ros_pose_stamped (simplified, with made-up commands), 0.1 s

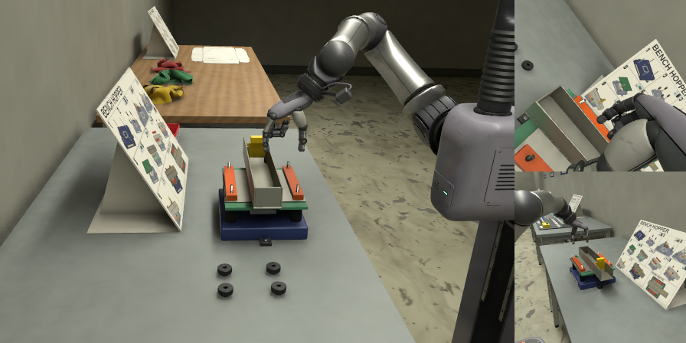R 445 -66 186, 0 0 -100, 100 1 0, 40, tips 13 2 105, 13 72 106, 5 36 62, -9 33 56. Base. Camera 617 876 522, -12 -92 -38, -99 11 4
pose: {position: {x: 0.4455, y: -0.0660, z: 0.1864}, orientation: {x: 0.703, y: 0.711, z: -0.002, w: 0.001}}
gripper: {position: 0.0402}
thumb: {thumb_x: 0.0128, thumb_y: 0.0015, thumb_z: 0.1047}
index: {index_x: 0.0130, index_y: 0.0723, index_z: 0.1055}
middle: {middle_x: 0.0051, middle_y: 0.0363, middle_z: 0.0622}
ring: {ring_x: -0.0085, ring_y: 0.0334, ring_z: 0.0559}
base: {forward: 0.0000, left: 0.0000, turn_left: 0.000}

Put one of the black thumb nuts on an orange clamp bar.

pose: {position: {x: 0.4585, y: -0.0054, z: 0.1751}, orientation: {x: 0.683, y: 0.731, z: -0.001, w: 0.001}}
gripper: {position: 0.0256}
thumb: {thumb_x: 0.0128, thumb_y: 0.0136, thumb_z: 0.1046}
index: {index_x: 0.0130, index_y: 0.0652, index_z: 0.1056}
middle: {middle_x: 0.0051, middle_y: 0.0362, middle_z: 0.0620}
ring: {ring_x: -0.0085, ring_y: 0.0333, ring_z: 0.0563}
base: {forward: -0.0001, left: -0.0001, turn_left: 0.000}
